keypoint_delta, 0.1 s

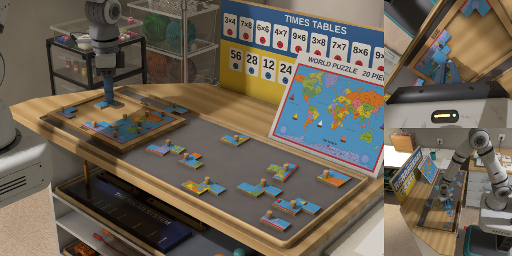R -216 565 1348, 0 100 -1, -8 1 100, 11. Base. Camera 667, 0 44 90, 100 0 0

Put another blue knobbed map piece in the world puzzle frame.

R480513526500501506501500498
